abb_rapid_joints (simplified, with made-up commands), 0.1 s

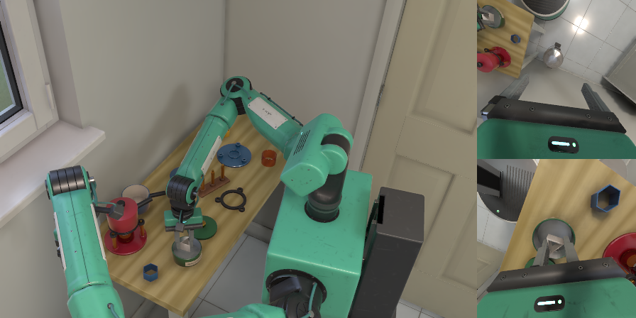R joints 93 42 -111 123 -94 66 -35, 442 -132 857, -6 13 -99, 91 42 0, 29. L joints 126 43 -103 98 -62 98 -125, 551 219 1201, 0 0 -100, 0 100 0, 110. Torso joints 612. Base. Camera 59 893 2193, 16 -73 -67, -97 -26 4
T_ROB_R: MoveAbsJ [92.6,42.0,-111.2,122.5,-94.4,65.9,-34.8], v10, fine, tool0;
T_ROB_R: g_MoveTo 28.7;
T_ROB_L: MoveAbsJ [126.5,42.6,-103.5,98.3,-62.2,97.9,-125.4], v10, fine, tool0;
T_ROB_L: g_MoveTo 110.0;
Set_torso [611.9];
Set_base [0.0,0.0,0.0];

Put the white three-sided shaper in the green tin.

T_ROB_R: MoveAbsJ [91.1,41.5,-112.5,122.0,-96.7,64.3,-34.2], v100, fine, tool0;
T_ROB_R: g_MoveTo 24.9;
T_ROB_L: MoveAbsJ [126.3,42.6,-103.6,98.6,-62.4,97.6,-125.4], v20, fine, tool0;
Set_torso [614.4];
